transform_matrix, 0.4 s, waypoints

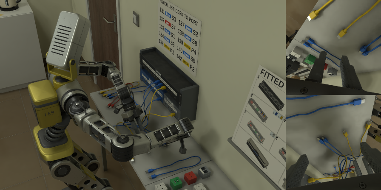R 413 -389 186, 2 53 -85, -100 3 0, 100. L 343 -198 135, 16 -53 -83, 88 46 -12, 28. Base. Camera -209 -1341 1245, 37 73 -57, 89 -45 0
right matrix: -0.023 -1.000 0.015 0.413 -0.849 0.028 0.528 -0.389 -0.528 -0.001 -0.849 0.186; gripper: 0.100
left matrix: -0.446 0.882 0.155 0.343 0.717 0.455 -0.528 -0.198 -0.536 -0.124 -0.835 0.135; gripper: 0.028
base: 0.000 0.000 0.000

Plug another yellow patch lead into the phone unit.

left matrix: -0.779 0.618 0.104 0.327 0.476 0.691 -0.544 -0.207 -0.408 -0.374 -0.833 0.125
